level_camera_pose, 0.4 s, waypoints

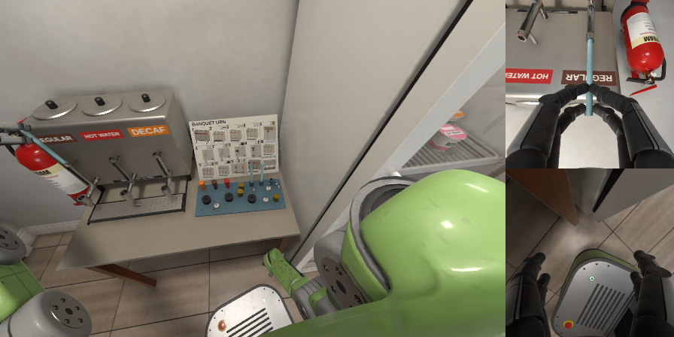R 130 1083 197, 15 99 4, 79 -9 -61, 126, tips 18 -74 147, 18 74 147, -18 74 147, -18 -74 147. L -692 352 420, -10 68 73, -99 1 -14, 0, tips 18 5 146, 18 -8 146, -18 -12 147, -18 12 147. Base. Head -26 50. Camera 1526, 0 77 64, 100 0 0
R532771299515599504579491439126t500500500i500500500m500500500r500500500 L327588355490568573401501486000t500500500i500500500m500500500r500500500 B500500500 E500500

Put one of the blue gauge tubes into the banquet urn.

L328612354490565575401501486000t500498499i500503499m500505498r500494498
